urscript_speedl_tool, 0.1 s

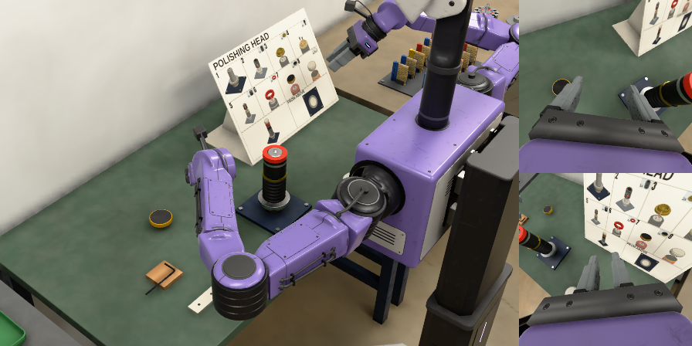R 204 958 1638, -71 71 -2, -3 0 100, 25. L -107 1057 1287, -11 68 72, 99 -2 16, 80. Base. Camera 1215, 1 63 78, 100 -1 0

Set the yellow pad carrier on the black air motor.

speedl(in_tool([0.000, 0.000, 0.000, 0.00, 0.00, 0.00]), a=5) # right
rq_move(186) # right
speedl(in_tool([-0.072, -0.199, 0.121, 0.76, -0.04, -0.70]), a=5) # left
rq_move(39) # left
set_base([0.000, 0.000, 0.00])
